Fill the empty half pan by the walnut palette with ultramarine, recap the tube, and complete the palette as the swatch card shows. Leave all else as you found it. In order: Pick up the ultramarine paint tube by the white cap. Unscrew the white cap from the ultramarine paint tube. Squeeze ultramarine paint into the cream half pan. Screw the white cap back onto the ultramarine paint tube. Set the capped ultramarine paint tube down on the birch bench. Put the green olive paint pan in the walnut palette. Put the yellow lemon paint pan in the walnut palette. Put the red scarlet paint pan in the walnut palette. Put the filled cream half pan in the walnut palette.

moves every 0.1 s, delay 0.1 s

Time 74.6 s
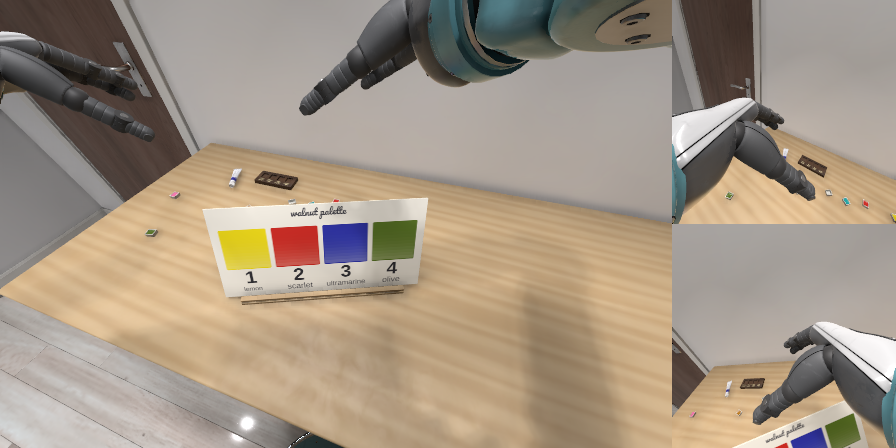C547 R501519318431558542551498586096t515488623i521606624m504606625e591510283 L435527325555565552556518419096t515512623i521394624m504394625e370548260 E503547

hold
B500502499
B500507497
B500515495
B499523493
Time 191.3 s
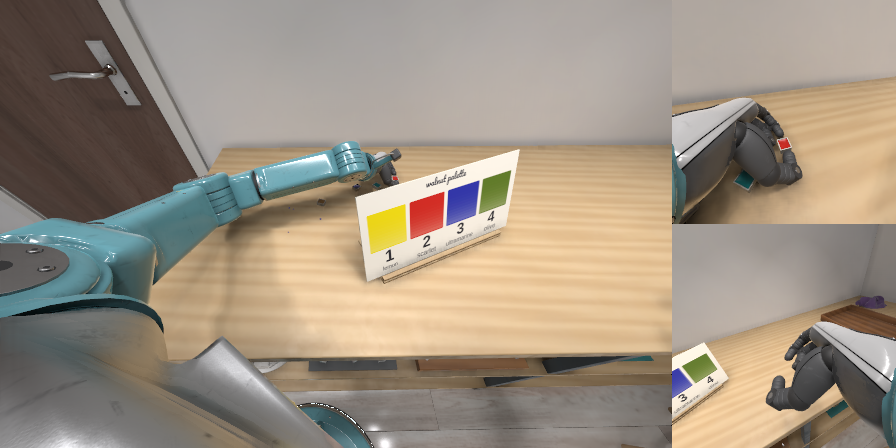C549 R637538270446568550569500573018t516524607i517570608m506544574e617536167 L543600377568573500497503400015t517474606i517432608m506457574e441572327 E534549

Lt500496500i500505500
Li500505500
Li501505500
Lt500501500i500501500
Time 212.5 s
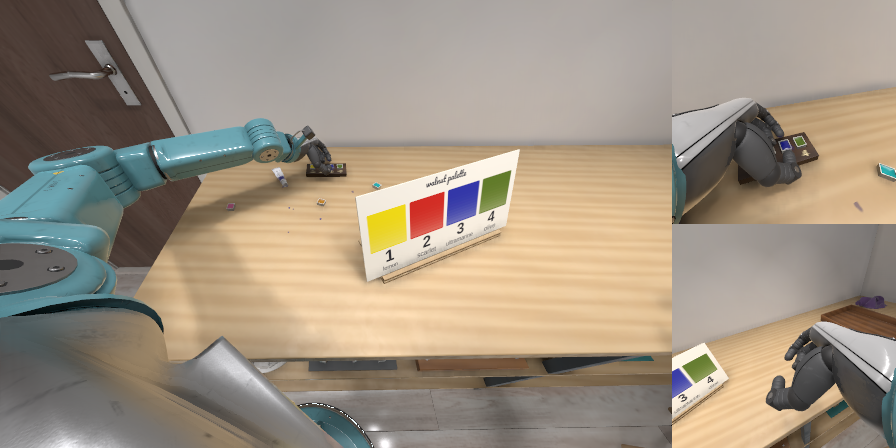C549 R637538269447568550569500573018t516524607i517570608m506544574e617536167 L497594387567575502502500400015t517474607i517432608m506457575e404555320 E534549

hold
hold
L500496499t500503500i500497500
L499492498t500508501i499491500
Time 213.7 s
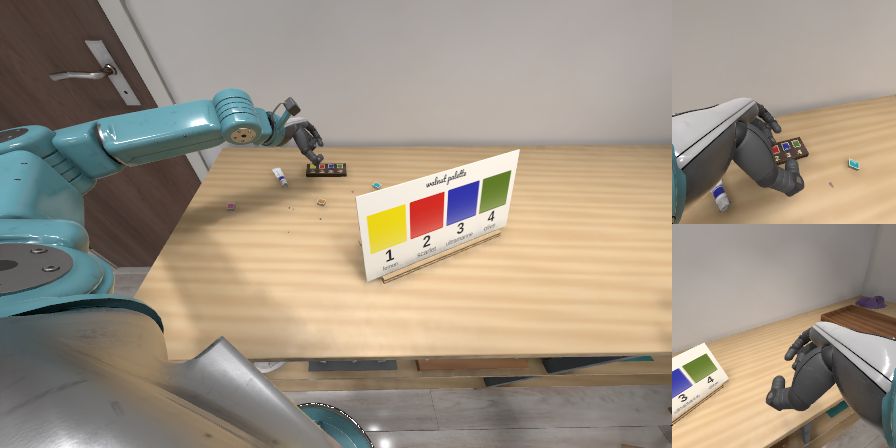C549 R637538270446568550569500573018t516524607i517570608m506544574e617536167 L491574373567574502503501400032t515485608i516421609m506457575e394544314 E534549

L494490485
L497494490
L499497496
hold
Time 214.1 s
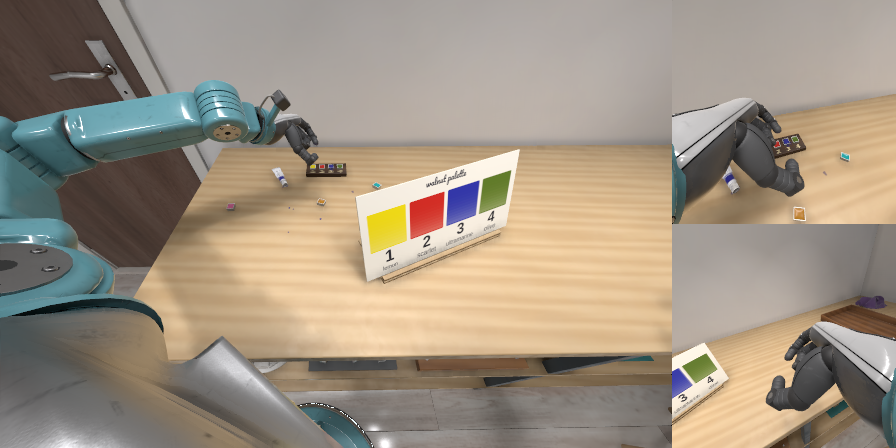C549 R637538269446568550569500573018t516524607i517570608m506544574e617536167 L489571368567575502502501400032t516485608i516421609m506457575e391541312 E534549

hold
L500500500
hold
hold
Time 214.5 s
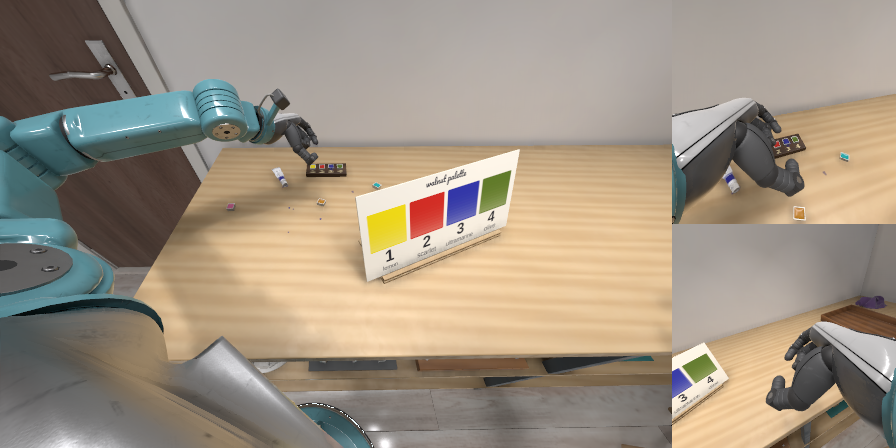C549 R637538269447568550569500573018t516524607i517570608m506544574e617536167 L489571368567574502502501400032t516485608i516421609m506457575e391541312 E534549

hold
hold
hold
hold
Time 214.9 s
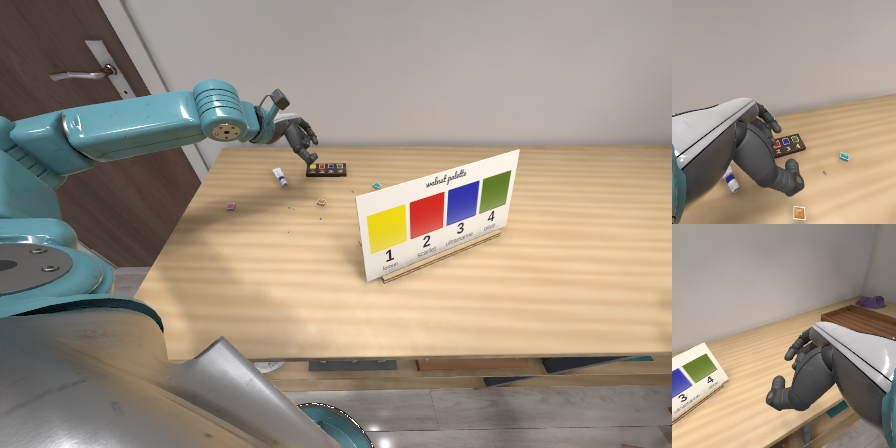C549 R637538269447568550569500573018t516524607i517570608m506544574e617536167 L489571368567575502502501400032t516485608i516421609m506457575e391541312 E534549

hold
hold
hold
hold
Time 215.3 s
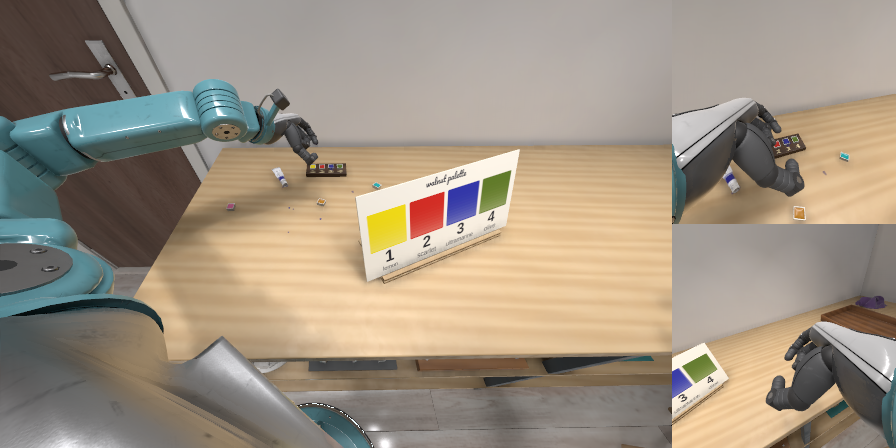C549 R637538269447568550569500573018t516524607i517570608m506544574e617536167 L489571368567575502502501400032t516485608i516421609m506457575e391541312 E534549

hold
hold
hold
hold
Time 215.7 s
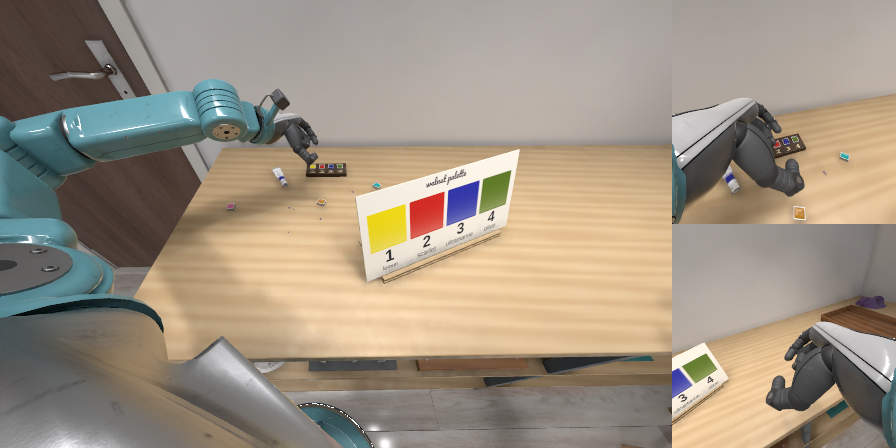C549 R637538269447568550569500573018t516524607i517570608m506544574e617536167 L489571368567575502502501400032t516485608i516421609m506457575e391541312 E534549

hold
hold
hold
hold
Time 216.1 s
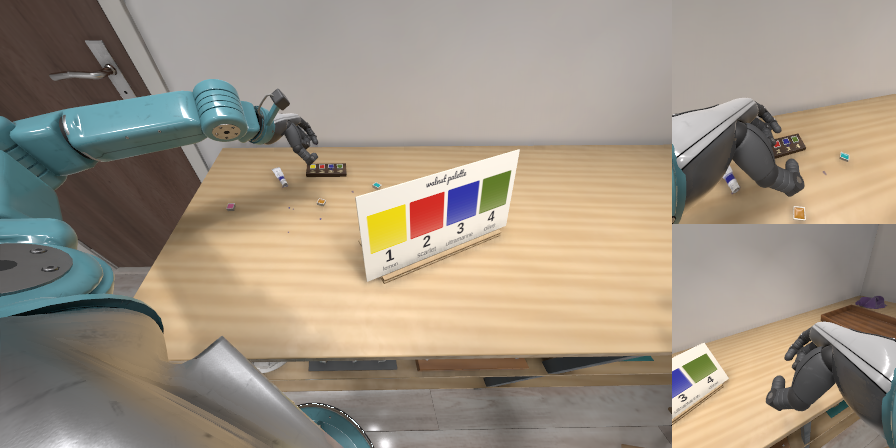C549 R637538269446568550569500573018t516524607i517570608m506544574e617536167 L489571368567575502502501400032t516485608i516421609m506457575e391541312 E534549

done
